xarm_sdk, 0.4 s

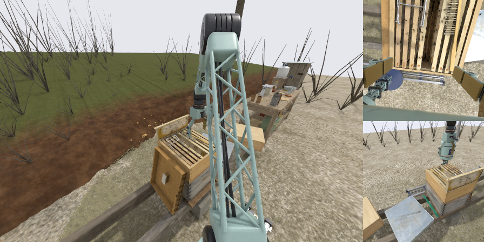R 619 -513 1138, -2 0 -100, 1 -100 0, 173. Base. Camera 49 151 1736, 67 -57 -48, -65 -76 0
arm.set_servo_cartesian([619.3, -513.2, 1137.9, -180.0, 1.4, 0.4])
arm.set_gripper_position(835)
base.move(0.0, 0.0, 0.0)

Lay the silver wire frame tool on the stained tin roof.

arm.set_servo_cartesian([702.2, -480.3, 1099.8, -180.0, 0.3, 0.4])
